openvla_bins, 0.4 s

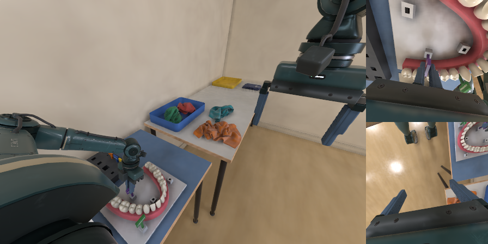R 219 11 276, 0 85 52, -82 -30 49, 110. L -233 295 590, -15 94 31, 82 29 -49, 11. Base. Camera 647, 0 -85 -52

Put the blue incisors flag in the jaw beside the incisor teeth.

128 128 128 128 128 128 255 128 121 124 128 128 128 40 128 128 128
